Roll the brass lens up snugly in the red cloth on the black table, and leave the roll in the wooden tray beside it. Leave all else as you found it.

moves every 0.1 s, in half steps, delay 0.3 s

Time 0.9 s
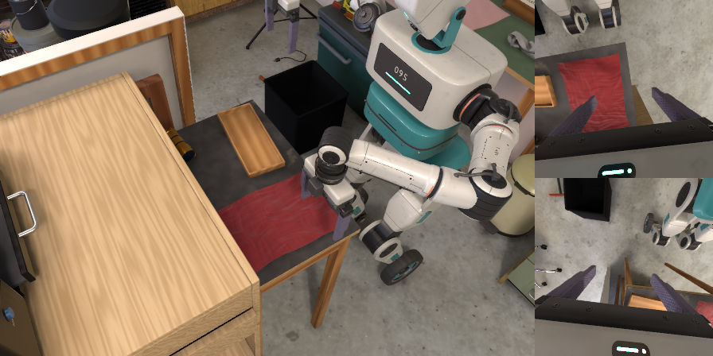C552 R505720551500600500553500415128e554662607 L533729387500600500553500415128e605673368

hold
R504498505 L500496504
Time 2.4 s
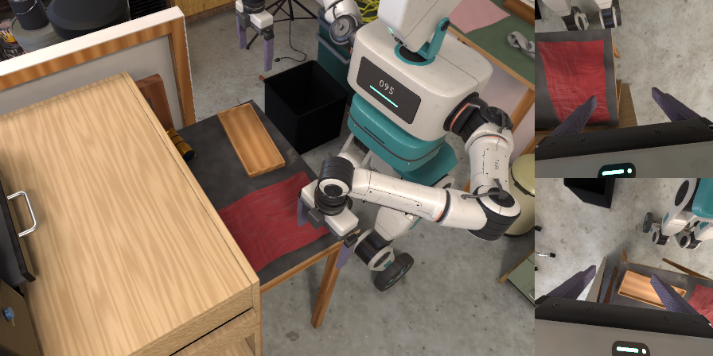C552 R491721536501600498556498417128e536663596 L532729374500600500560500420128e605673361

R475530475487536494500e469548500
R473532467486538492500e465556500
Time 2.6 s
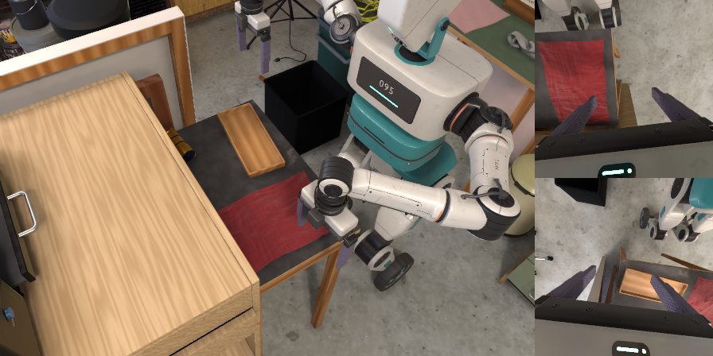C552 R490723534501600494547494412128e534668597 L532729375500600500560500420128e605673361

R470534458486540492500e458560493
R468536450489542491500e449558483
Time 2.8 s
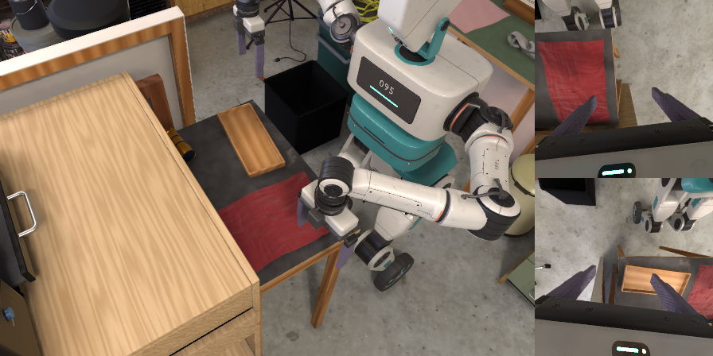C552 R487726532502599489535489407128e531673598 L532729374500600500560500420128e605673361

R467534440492544490500e443550474
R467532432495544490500e438540467
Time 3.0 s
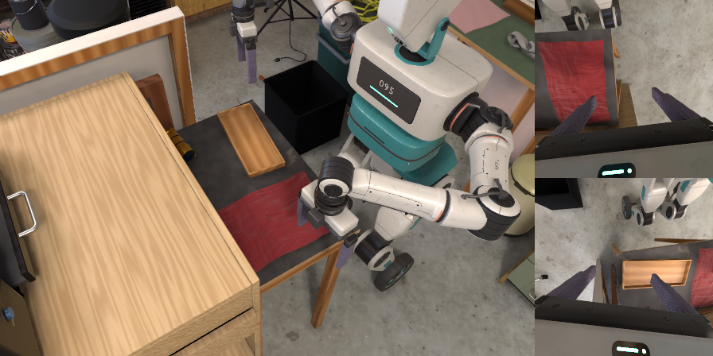C552 R484730527504598483519482403128e526680597 L532729375500600500560500420128e605673361

R467528428499544490500
R466522425502542492500e435524448
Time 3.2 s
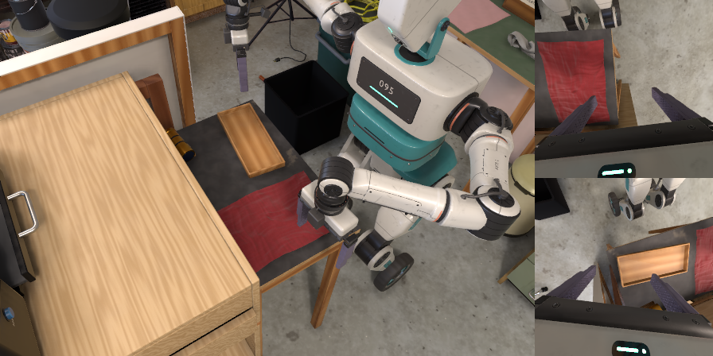C552 R481733522504598480506480402128e523683595 L532729375500600500560500420128e605673361

R466516425507542497500e439508443 Le502496501
R466510430508542502500e444492442 Le502498501
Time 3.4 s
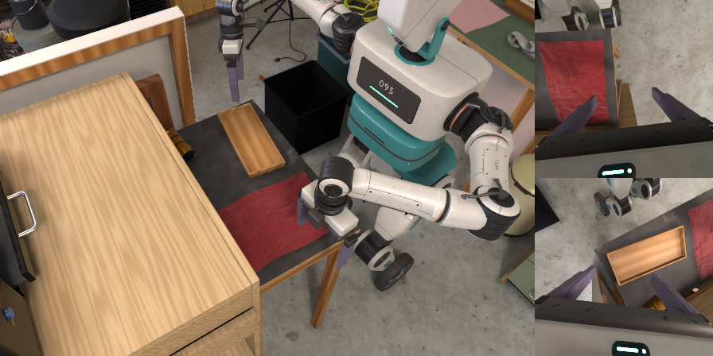C552 R476737512505597478484479404128e513689589 L532729375500600500560500420128e605673361

R458498427510546506500e445478433
R459492437511542509500e454468437
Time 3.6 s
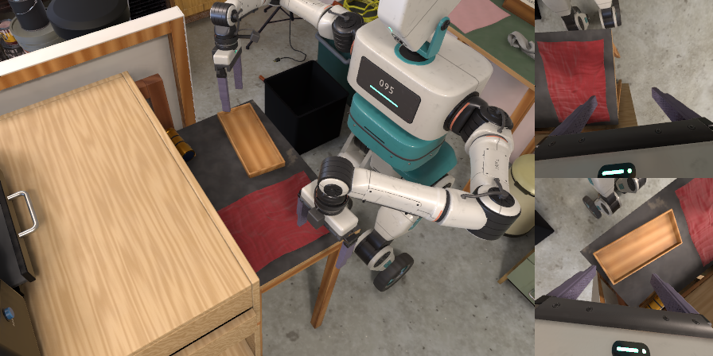C552 R473739505504598479471481406128e506691583 L532729374500600500560500420128e605672361

R462490451510538514500e465464443
R461482460510536518500e473458448
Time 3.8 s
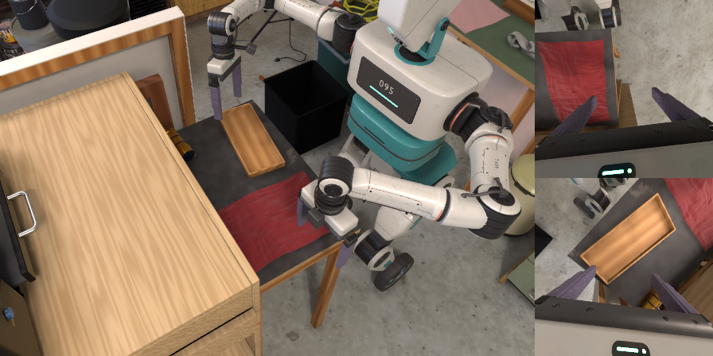C552 R469739498500598482458484411128e503690579 L532729375500600500560500420128e605672361

R462478467509534520500e480456452
R464476475506530520500e486460458
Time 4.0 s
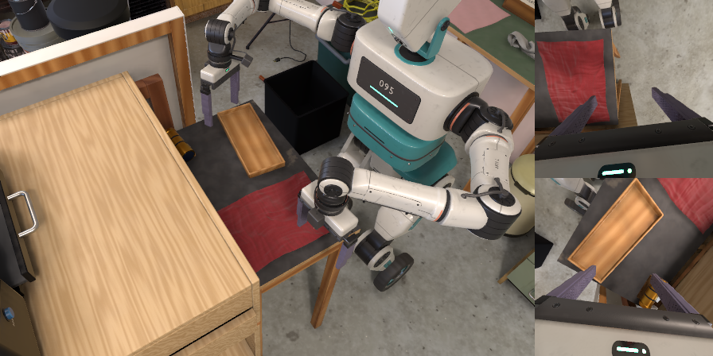C552 R464738491492599488443486419128e495684568 L532729374500600500560500420128e605672362

R466476483505526519500e492462467
R470476488504522517500e496464472
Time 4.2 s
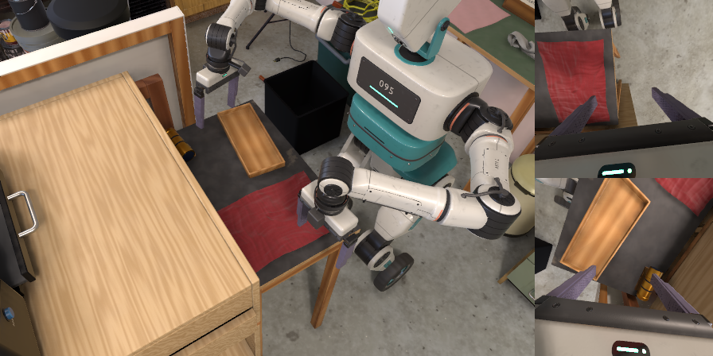C552 R460736487484598494433484427128e493679562 L532729375500600500560500420128e605672362

R476480493503518514500e498474477
R484486495501512510500e500482488
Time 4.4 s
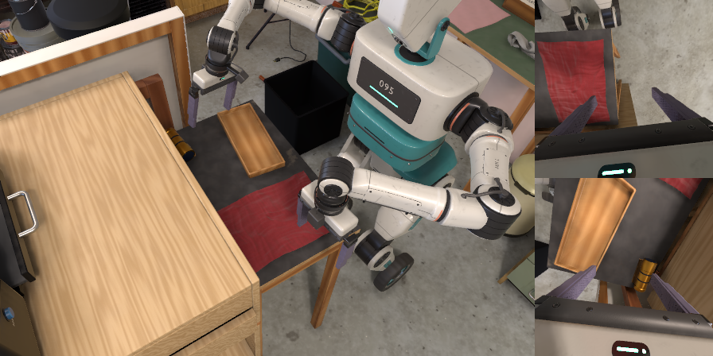C552 R457733485478597497429481432128e492677560 L532729374500600500560500420128e605672362

R492494498
hold
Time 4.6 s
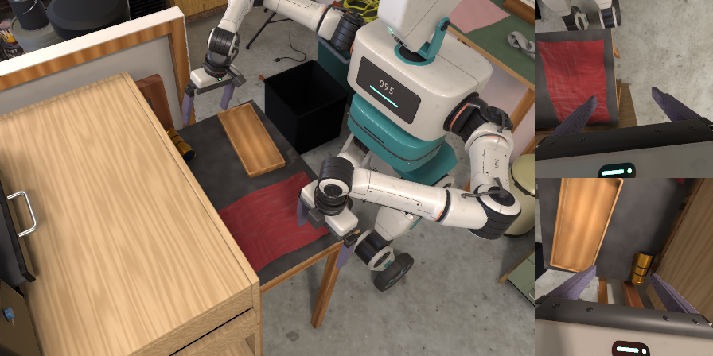C552 R453731484472596501425478438128e491673557 L532729375500600500560500420128e605672362

R500500500500500500500
hold
